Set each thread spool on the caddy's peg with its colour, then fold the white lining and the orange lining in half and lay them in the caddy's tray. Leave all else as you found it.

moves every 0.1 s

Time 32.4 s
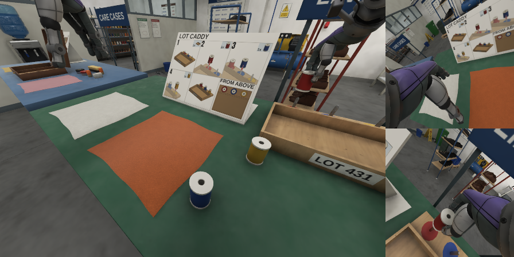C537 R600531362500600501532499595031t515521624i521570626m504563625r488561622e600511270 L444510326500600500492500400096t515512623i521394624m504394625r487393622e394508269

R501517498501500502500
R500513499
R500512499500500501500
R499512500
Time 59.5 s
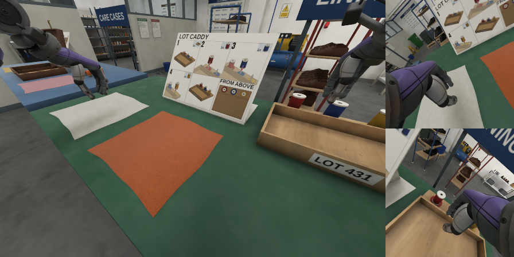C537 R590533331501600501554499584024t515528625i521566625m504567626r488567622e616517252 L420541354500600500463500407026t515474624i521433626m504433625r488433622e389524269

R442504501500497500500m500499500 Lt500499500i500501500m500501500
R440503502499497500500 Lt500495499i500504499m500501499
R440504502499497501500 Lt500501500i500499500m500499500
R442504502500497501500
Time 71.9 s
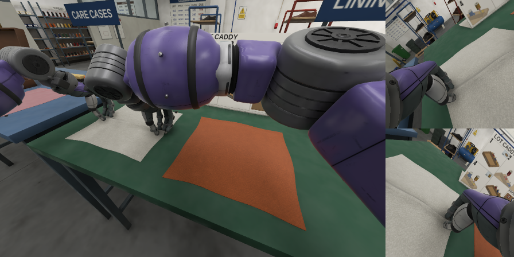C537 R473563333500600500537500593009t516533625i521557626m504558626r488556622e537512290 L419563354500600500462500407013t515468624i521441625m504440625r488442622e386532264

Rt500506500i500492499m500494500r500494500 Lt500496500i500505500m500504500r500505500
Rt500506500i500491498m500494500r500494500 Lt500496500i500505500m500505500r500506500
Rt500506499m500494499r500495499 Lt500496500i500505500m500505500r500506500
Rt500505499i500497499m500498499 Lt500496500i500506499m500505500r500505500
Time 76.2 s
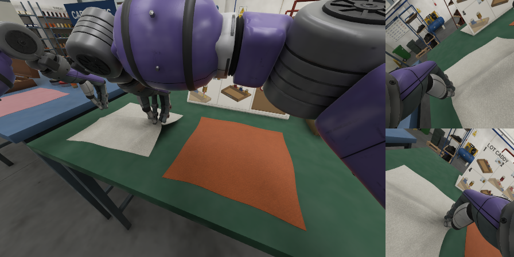C537 R473553333500600500537500593000t515537625i521550626m504552626r488547621e536507288 L420553354500600500462500407000t514458625i521448626m504450625r488449622e387529266

Lt501496499i500503499
hold
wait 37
R500505500 L503505497t501497499i500502499
R500511500 L507509495t500503499i500497500m500495500r500495500
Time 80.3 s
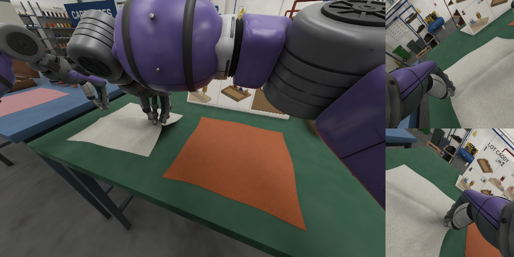C537 R473553333500600500537500593000t515537625i521550626m504552626r488547621e536507289 L420553354500600500462500407000t514457625i522448626m504450625r488449622e387530266

R500514500 L508511494499501501500t500515500i501486501m500489501r500489500
R500514500 L506509495t500521500i500481500m499477502r500477501
R500513500 L503505497t500520500i499484500m500483500r500482500
R500511500 L501502498t501511500i499489499m501488499
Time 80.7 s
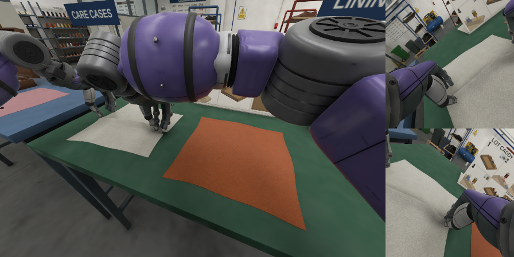C537 R473559333500600500537500593000t515537625i521550626m504552626r488547621e536510289 L423557351499600499462499408029t514475625i522432626m503431626r487430623e386531265

R500507500 Lm501496499
hold
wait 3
L500501501
L500504501
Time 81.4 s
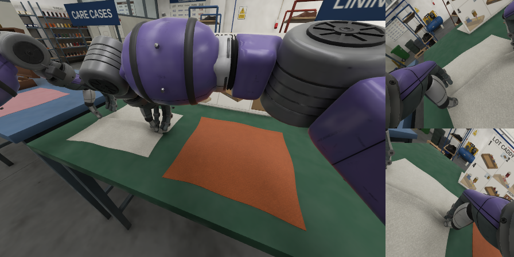C537 R473561333500600500537500593000t515537625i521550626m504552626r488547621e536511290 L423557351499600499462499408038t515480625i521426625m504427625r487427622e386531264

L500509500
L500510500
L500509500
L500506500
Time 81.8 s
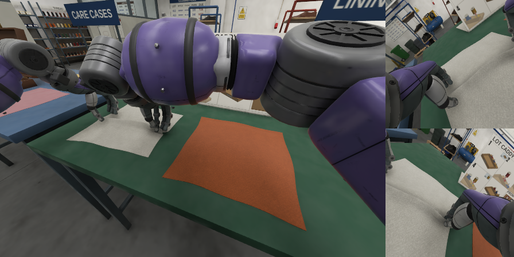C537 R473561333500600500537500593000t515537625i521550626m504552626r488547621e536511290 L423561351499600499462499408038t515480625i521426625m504427625r487427622e386532264

hold
hold
hold
L501503500500499499500
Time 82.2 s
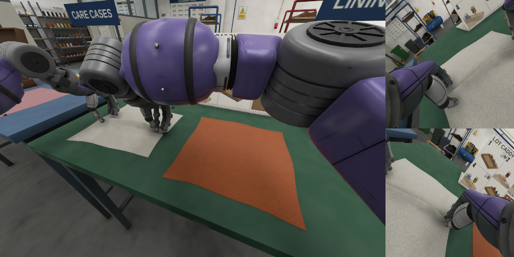C537 R473561333500600500537500593000t515537625i521550626m504552626r488547621e536511290 L423561351499600499462499408038t515480625i521426625m504427625r487427622e386532264

L501506500t500496500i500503500m500503500r500503500
L500505500t500493500i500505500m500505500r500506500
Li500505500m500505500
Lt500495500i500505500m500505500r500506500
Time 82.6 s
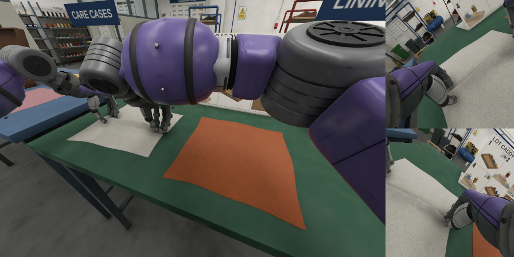C537 R473561333500600500537500593000t515537625i521550626m504552626r488547621e536511290 L423563351500600499462499407027t515473625i521431625m504432625r487432622e385533263

Lt500495500i500505500m500505500r500506500
Lt500496500i500505500m500505500r500506500
Lt500496500i500506500m500505500r500506500
Lt500495500i500506500m500505500r500506500
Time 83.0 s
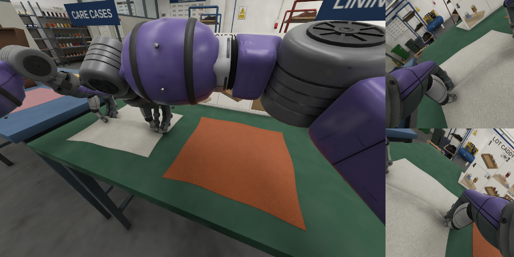C537 R473561333500600500537500593000t515537625i521550626m504552626r488547621e536511290 L423563351500600499463499407016t515469625i521437626m504438626r487439622e385533263

Lt500495500i500506500m500505500r500506500
Lt500495500i500506500m500506500r500506500
Lt500495500i500506500m500506500r500506500
Lt500495500i500506500m500506500r500506500
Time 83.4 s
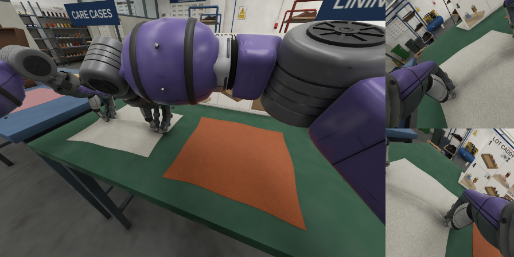C537 R473561333500600500537500593000t515537625i521550626m504552626r488547621e536511290 L423563351500600499462499407003t515463625i521444626m504444626r487447622e385533263

Lt500495500i500506500m500506500r500506499
Lt500494500i500507499m500506500r500506499
Lt500493499i500508498m500506499
Lt499492499m500506499r500502500
